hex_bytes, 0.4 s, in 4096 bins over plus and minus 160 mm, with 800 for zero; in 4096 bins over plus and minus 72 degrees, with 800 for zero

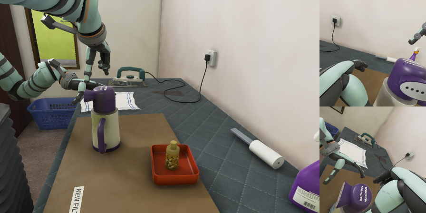R -165 134 528, -14 99 7, 31 -2 95, 56, tips 13 -9 104, 12 83 106, 6 36 61. L -202 242 608, 53 49 -70, -80 0 -60, 81, tips 12 28 93, 18 -107 92, 4 -107 93. Base. Camera 398, 2 38 92, 100 -5 0

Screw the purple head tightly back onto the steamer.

7D854967E7B5A108F34CF8008008008008008008007FC80E8D38015667FB700806000800800800800800800800800800800800800
